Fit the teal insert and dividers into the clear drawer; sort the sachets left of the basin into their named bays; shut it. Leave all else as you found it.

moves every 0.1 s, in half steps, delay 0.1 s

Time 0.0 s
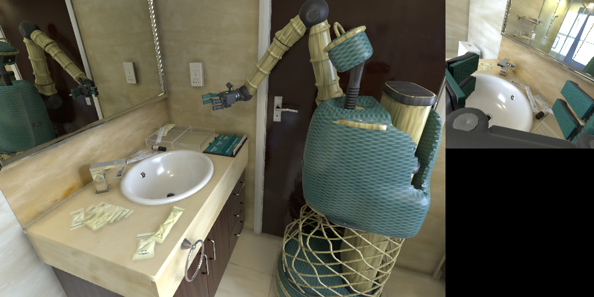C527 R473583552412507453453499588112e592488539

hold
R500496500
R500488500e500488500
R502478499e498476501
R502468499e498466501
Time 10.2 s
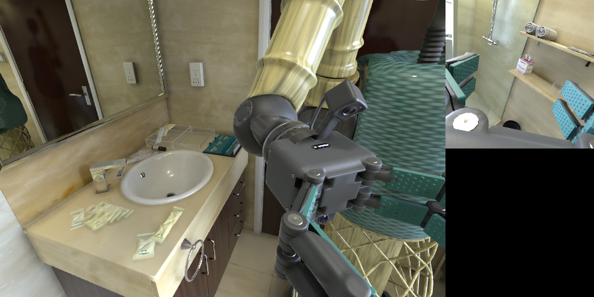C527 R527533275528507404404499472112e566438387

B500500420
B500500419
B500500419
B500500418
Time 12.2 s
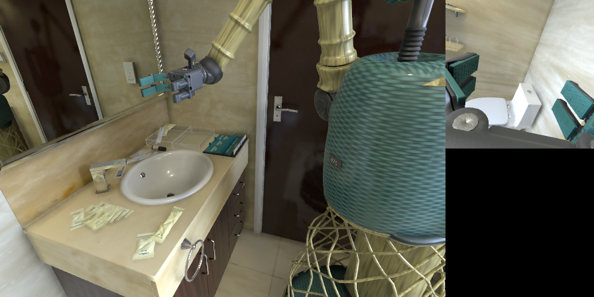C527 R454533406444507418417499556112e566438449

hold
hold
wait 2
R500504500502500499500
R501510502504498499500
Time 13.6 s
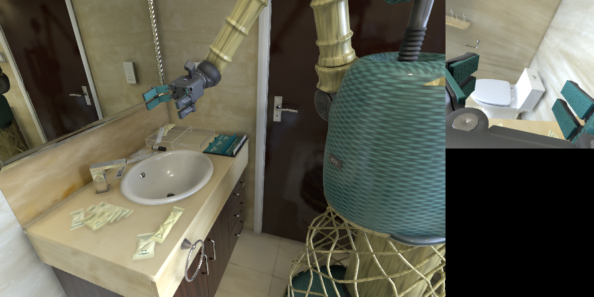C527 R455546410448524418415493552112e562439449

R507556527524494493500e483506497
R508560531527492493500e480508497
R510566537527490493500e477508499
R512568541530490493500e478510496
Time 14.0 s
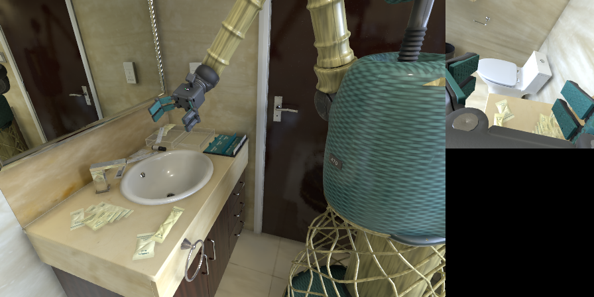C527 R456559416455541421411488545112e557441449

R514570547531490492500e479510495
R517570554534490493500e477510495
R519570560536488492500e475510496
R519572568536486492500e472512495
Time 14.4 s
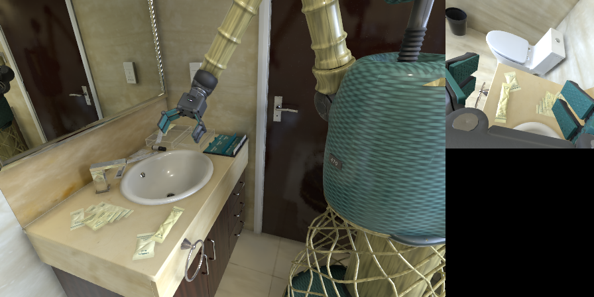C527 R459573426462559428408484536112e552443449

R521574574539486492500e471514494
R524572581540484491500e473514493
R526568587541482493500e471516491
R526564595541482493500e470516492
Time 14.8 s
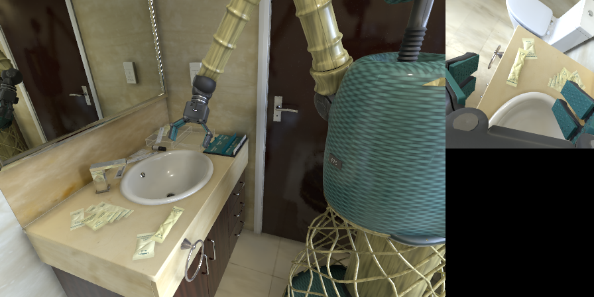C527 R464591445475581447403482517112e545446449

R526560602543480491500e469518490
R525556607543478491500e467520489
R524552613544476493500e466522487
R524544616546474492500e466522487
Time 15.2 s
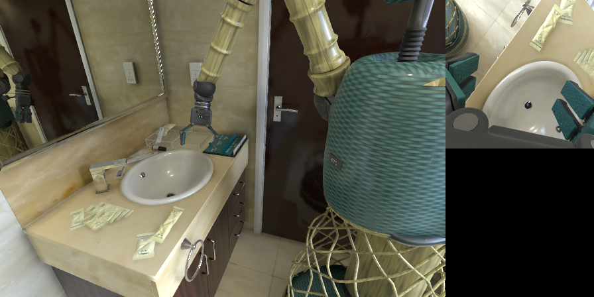C527 R470604468486595471401485496112e538450449

R522536617546472492500e466522487
R520530621544470493500e463524487
R517524620543470491500e463526487
R515516617542468490500e465528486
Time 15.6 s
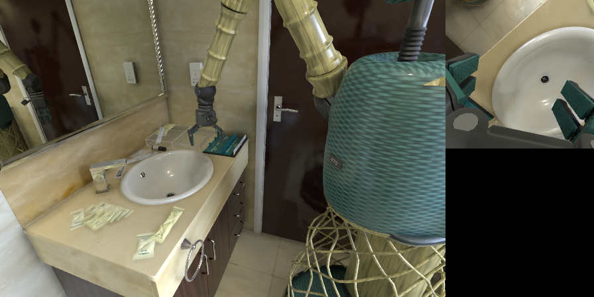C527 R475612494495600501405495471112e530454449

R511510618542464490500e464530484
R508504615540462491500e464530484
R503500611539462492500e465530486
R498496604537460490500e463532487
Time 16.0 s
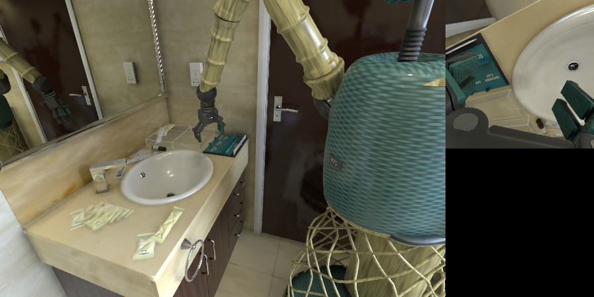C527 R476614520497596529417514447112e523460449

R495492597535458487500e462532485
R494490591532458487500e462534485
R490488586531456488500e463536487
R487488578528454487500e466536487
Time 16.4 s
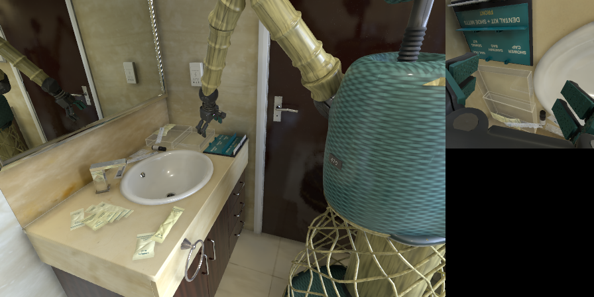C527 R475612542493587550439536429112e515466449

R487490568526456484500e467536489
R487492561523456484500
R486494557520452480500
R489498547518454480500
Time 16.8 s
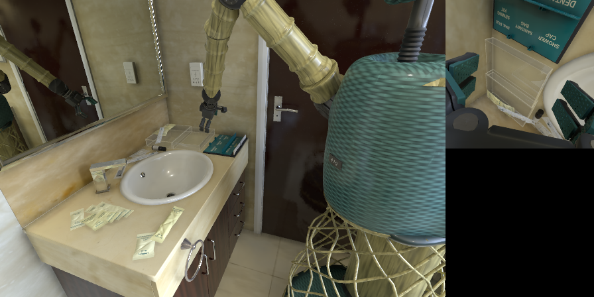C527 R472610557484578560471554421112e509472449

R491498539515456480500e469536490
R493500532512456479500e470534492
R497504527508458480500e471536494
R501508522505460477500e474536494
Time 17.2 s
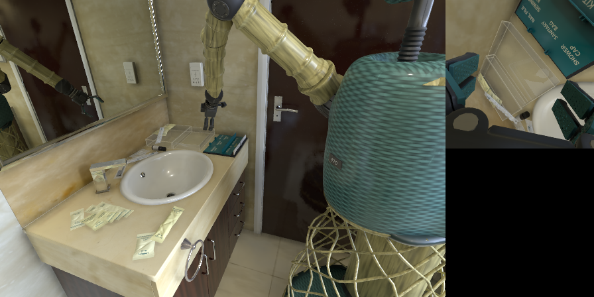C527 R470610565476576560508564423112e502479448

R506510518504462475500e477534495
R509508516503464476500e477532495
R514508512501468477500e478530496
R518508512500470476500e480528497
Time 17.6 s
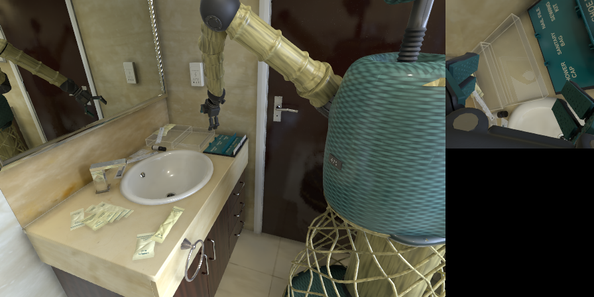C527 R471612569474579555541561432112e497486448

R523508511499472474500e482526498
R524506510499474474500e484522499
R526502509497476475500e487520499
R529500509498480477500e487520499
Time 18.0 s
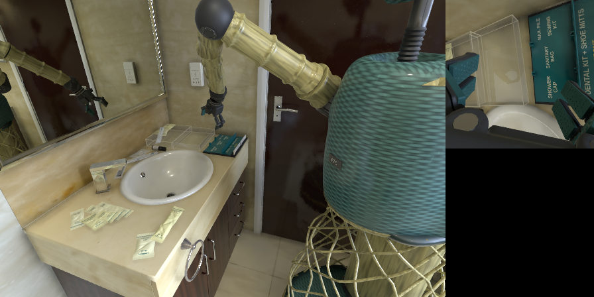C527 R476614571479585549566549443112e493492447

R531500510498482477500e488518501
R531498510498484477500e488518501
R533498508496486478500e490518500
R533494508496486478500
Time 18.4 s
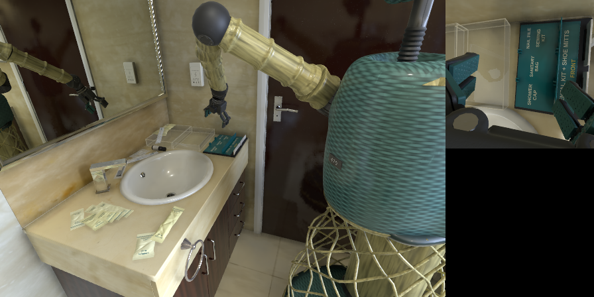C527 R483614574488589545580535452112e491496447

R532494507496488478500
R532492507498490480500
R529494506497490482500
R529492506497492482500e494510502
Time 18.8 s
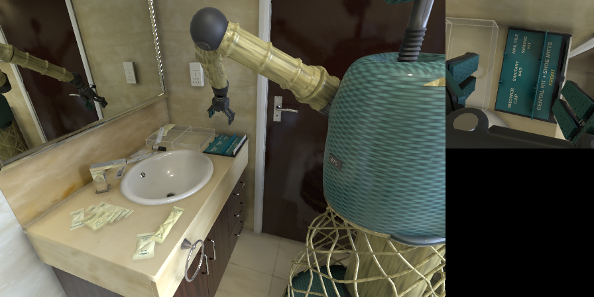C527 R490612575499591542589520459112e489499447

R527492507497494482500
R523492505498494484500
R522492504498494487500
R520492503499496488500e498504501
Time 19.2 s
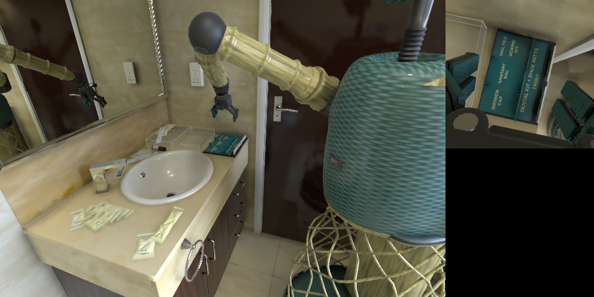C527 R495611577508591541593508464112e487502447

R517494503499498491500e498502501
R514494502500498493500
R511496502500498493500
R507496500499498496500
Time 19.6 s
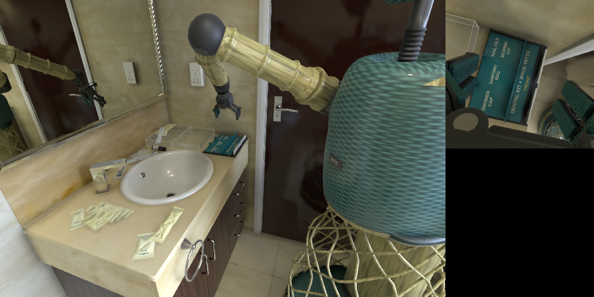C527 R499610577513591540594502466112e487503447

hold
R503498500
hold
hold
R500528500500500500460
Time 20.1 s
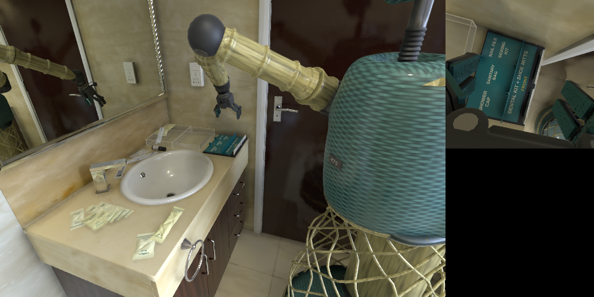C527 R500609578514591540594500467112e487503447

R501560502500500500460
R502592503500500500460e480528541
R502612503500500500460e477534553
R504612502500500500460e477538558
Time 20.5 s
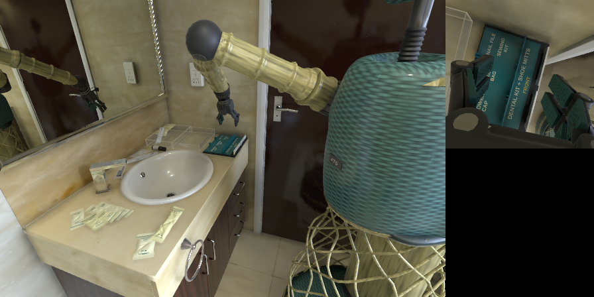C527 R500621578514591540594500467072e484508452

R503600500500500500472e480536551
R503578498
R502552499
R500526497
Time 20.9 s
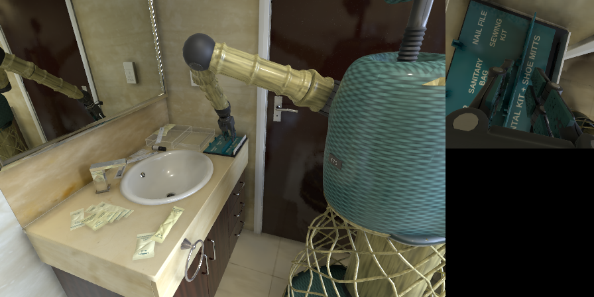C527 R500644579515591540594500466030e479516463

R500506497
hold
hold
hold
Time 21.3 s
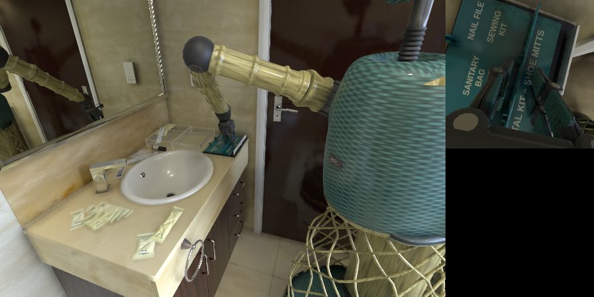C527 R500647579514591540594500466030e478517465

hold
hold
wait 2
R500498500500500500470
hold
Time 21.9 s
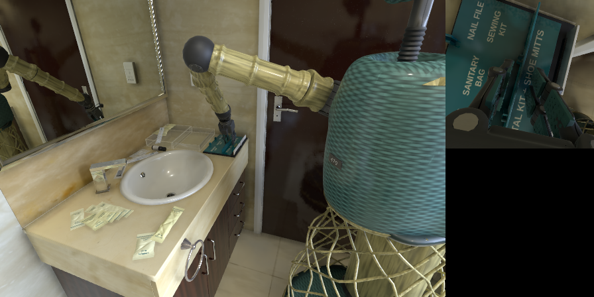C527 R500647579514591540594500466030e478517465

hold
hold
hold
hold
R502488499
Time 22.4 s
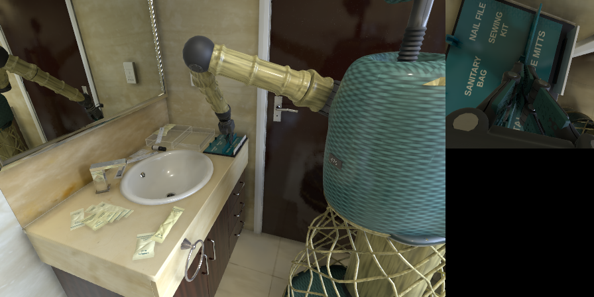C527 R500647579514591540594500466003e478517465

R502466499
R500438500
R498412501
R480412507499498498500
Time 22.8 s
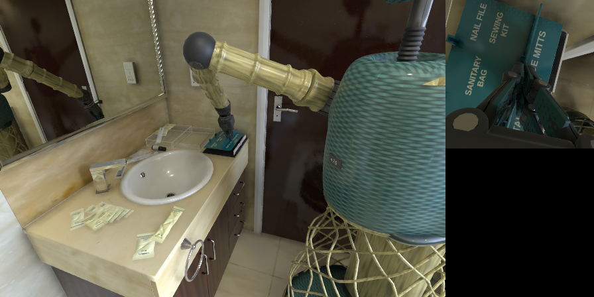C527 R500638579514591539594500467003e480514461

R447430518498498494500
R418460529497498490500e483552476
R401488537497498490500e477566499
R397502539499496491500e476570515
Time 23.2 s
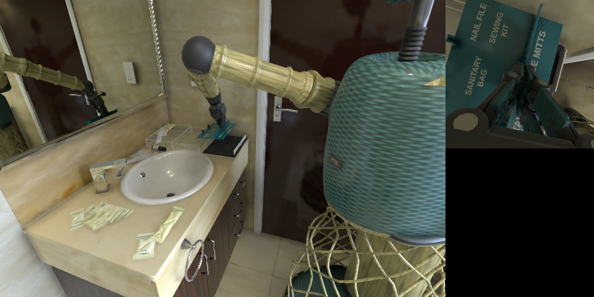C527 R487625583519591538595494468003e479517454

R398506536499496491500e479564525
R401506534497496492500
R409506531497496492500
R427504528498496494500
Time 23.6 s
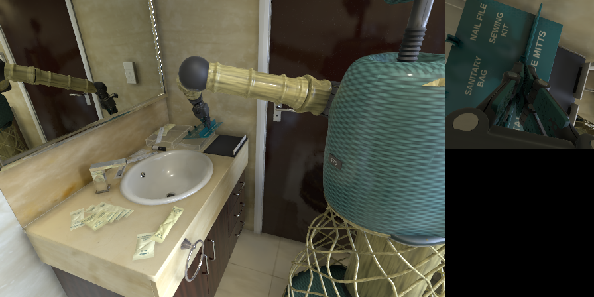C527 R467626590525590536594486470003e474532459

R447502518498498497500
R470500509
R488498504
hold
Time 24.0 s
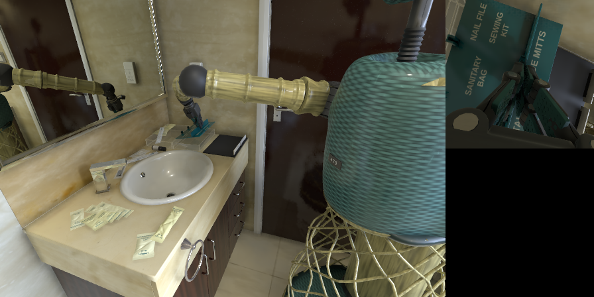C527 R454628595528590535594482472003e472540465

hold
hold
hold
R500510497501498502500
R498524497502496503500
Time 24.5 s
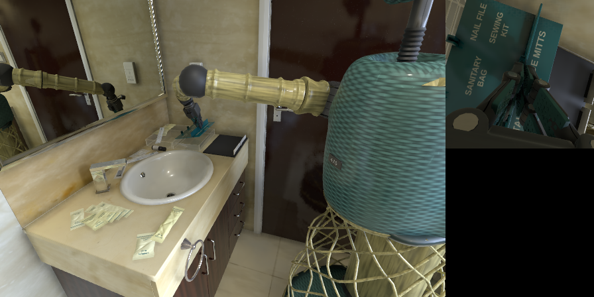C527 R454628595527590535594482472003e472539465

R498532497
R496532498500500500500
R496530501
R491526501
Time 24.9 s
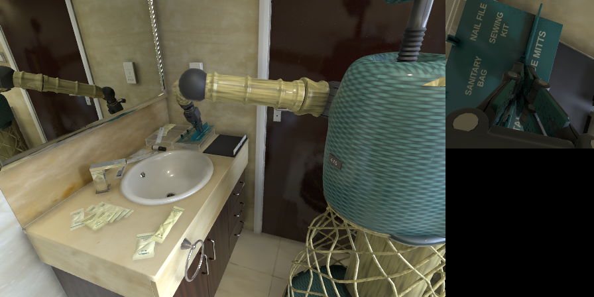C527 R454635594526590536595483473003e472543465

R487518502
R483512504
R491510501502500506500e500494507
R502512499504500512500
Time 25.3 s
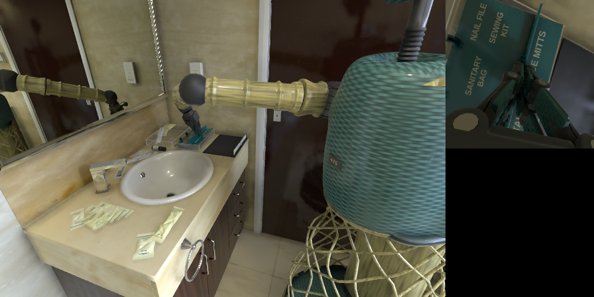C527 R451639595526590536595483473003e471548467

R509514496504500517500
R510516493506500518500
R508518494506500518500
R508514497505500514500
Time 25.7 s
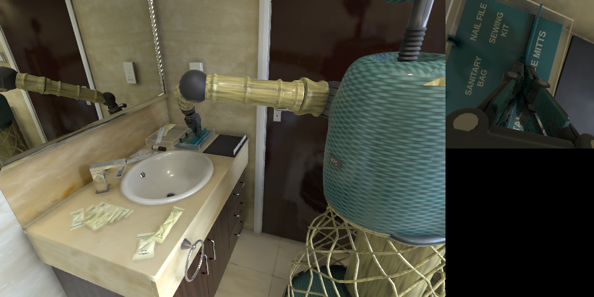C527 R452643595518591538596493473003e472544466

R508510497503500508500
R507508495
hold
hold
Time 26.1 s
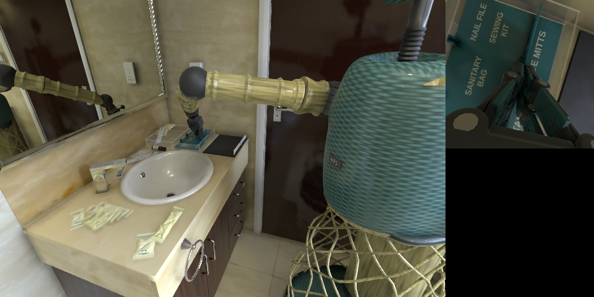C527 R453647595510591541596502473003e472541466

hold
R502498499500500500518
hold
hold
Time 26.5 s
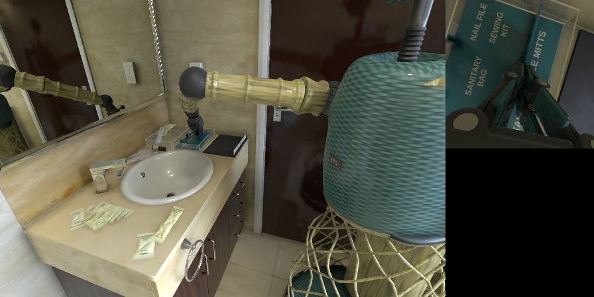C527 R453647594510591541596502473007e472541465

hold
R502496499
R500476500
R502452499
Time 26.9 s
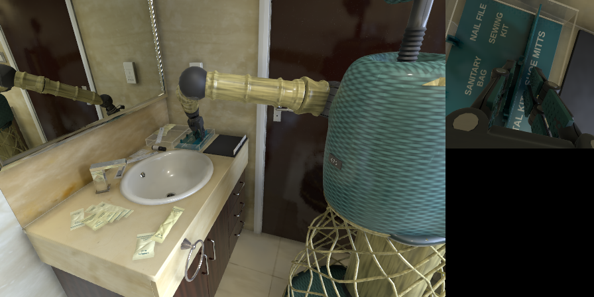C527 R453646594510591541596502473024e472541465

R513426498498500501500
R529416496e515432494
R564440493494500499500
R596472490492500499500
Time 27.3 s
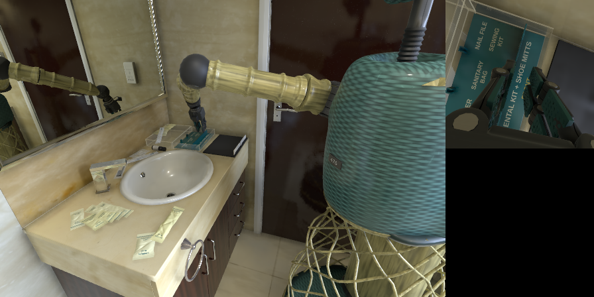C527 R458631594509591540596502473024e474531464

R611494490493502500500
R614502487493502500500
R616504486491504501500e525434539
R616504486491506501500e528434549
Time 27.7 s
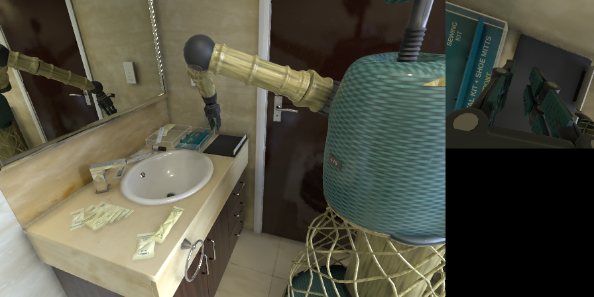C527 R482630592509593534596501472024e479516467

R614504487491506501500e529438551
R612506484491504501500e532442556
R602508484491504501500e534446557
R591506486493502500500e532454556
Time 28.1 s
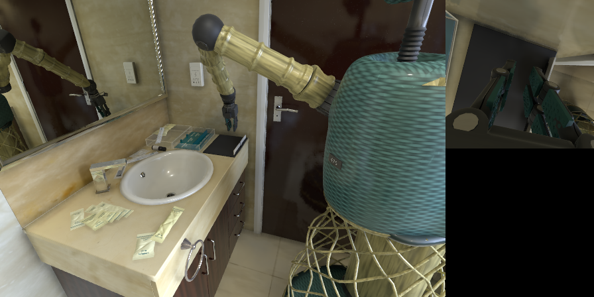C527 R507631589509596528595501468024e486501479

R572504490496502501500e527466545
R549502492497502500500e519480530
R524500495497502500500e508492514
R509500499
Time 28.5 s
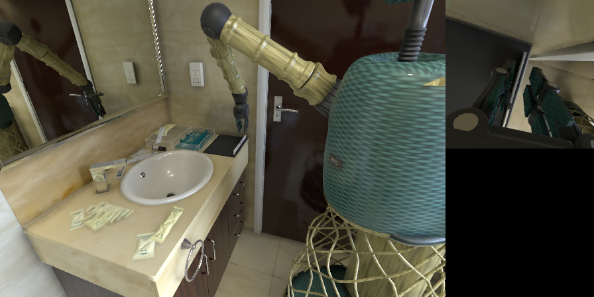C527 R521632587508597525594500467024e492493490

hold
hold
hold
R499498498
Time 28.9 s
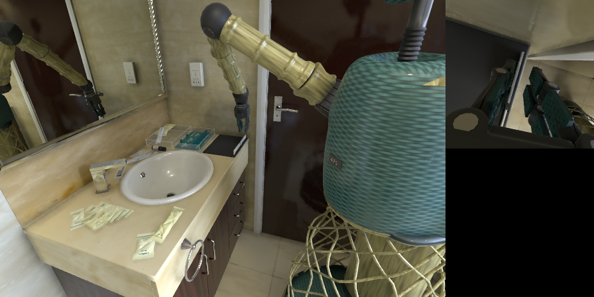C527 R522632587509597524594500467024e493493491

R497498500
R499498498
R499498498
hold
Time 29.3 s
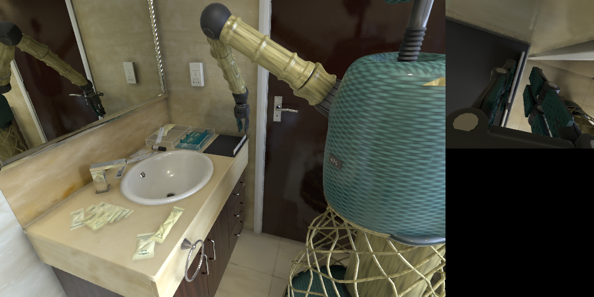C527 R521632587509597524594500467024e492493490

hold
hold
R502518499
R502540499
R500550500
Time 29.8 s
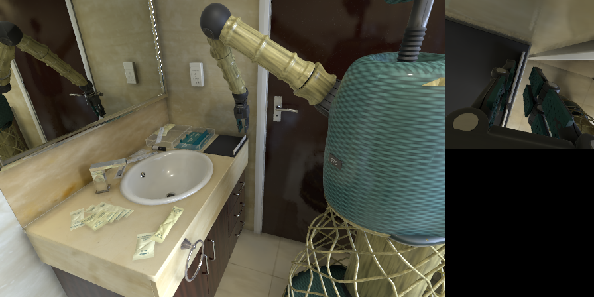C527 R521633587508597524594500467024e492493491

R497550500
R499544498e501514536
R500536497e504510534
R500522497
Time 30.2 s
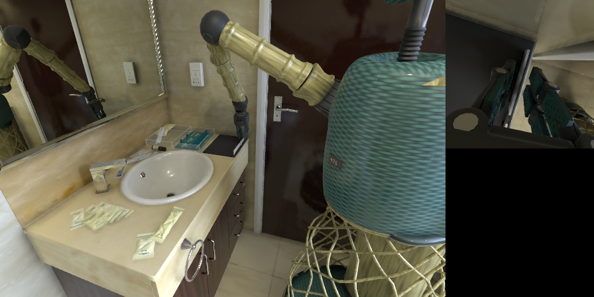C527 R521645587509597524594500467024e491498499

hold
hold
hold
hold
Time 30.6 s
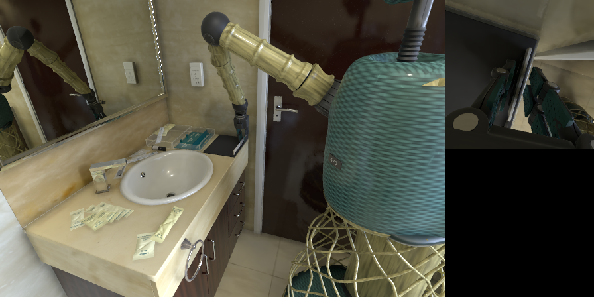C527 R521648587509597524594500467024e492499501

hold
hold
R503500500
hold
hold
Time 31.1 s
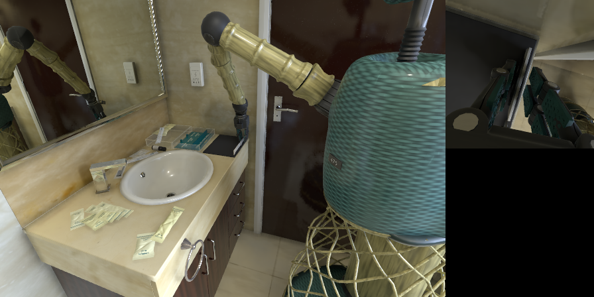C527 R521648587509597524594500467024e492499501

R499498498
hold
R502498499500500500476
hold
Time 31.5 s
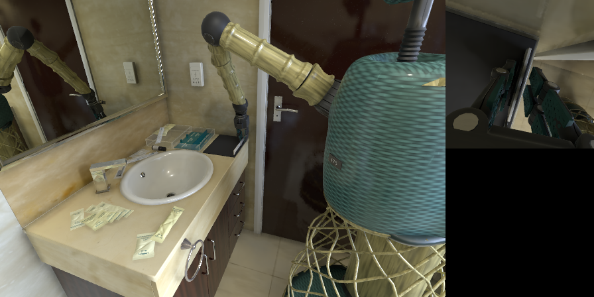C527 R521648587509597524594500467024e492499501

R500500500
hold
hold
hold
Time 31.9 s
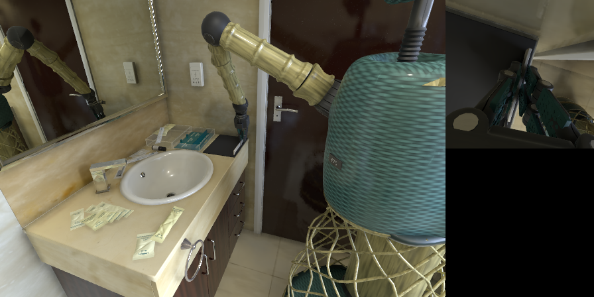C527 R521648587509597524594500467003e492499501

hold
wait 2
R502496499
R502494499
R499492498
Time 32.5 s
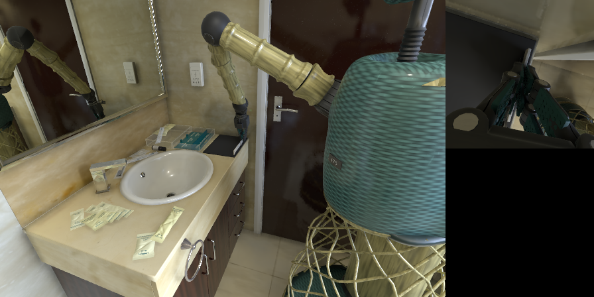C527 R521647587509597524594500467003e492499501

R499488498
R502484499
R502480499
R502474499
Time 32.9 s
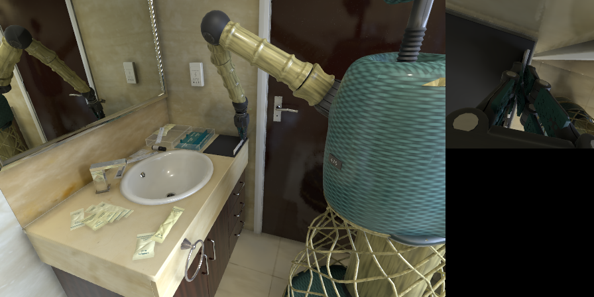C527 R521645587509597524594500467005e492498499

R502464499
R500450500
R483440504501490502500e508472463
R457438511503476500500e518462470
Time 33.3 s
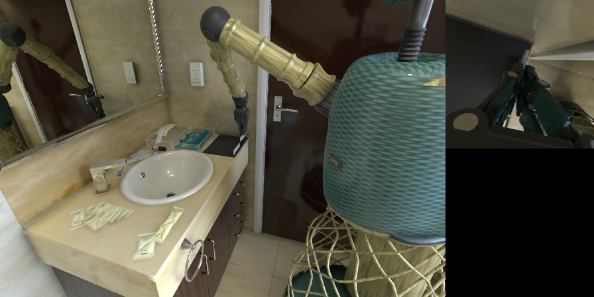C527 R521636588508597524595500467003e492495493

R431454520504462502500e522464489
R413480526504450502500e525470514
R402498528503446505500
R401502529503446505500
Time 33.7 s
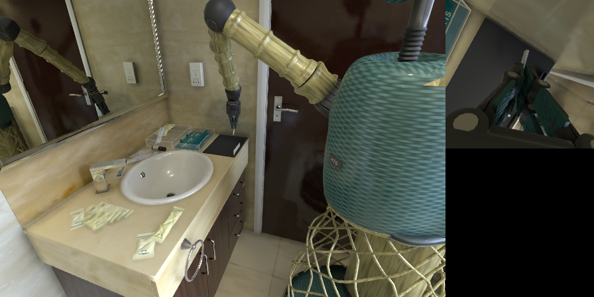C527 R507628591501596527600501493003e496488491

R404498527505444504500
R404496524504444502500
R404496524501444502500e524492554
R406498523501444502500
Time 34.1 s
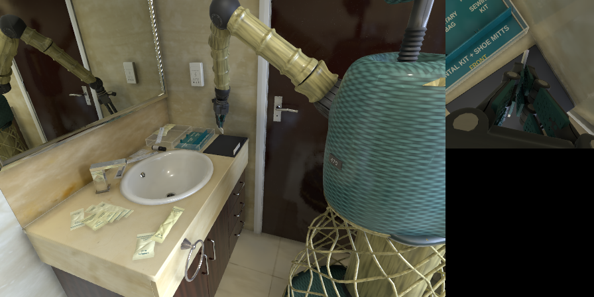C527 R483628598487596526592502540003e500485500

R409500524501446502500
R409502521500444500500
R410504518500444497500
R410506518500446497500e495532545
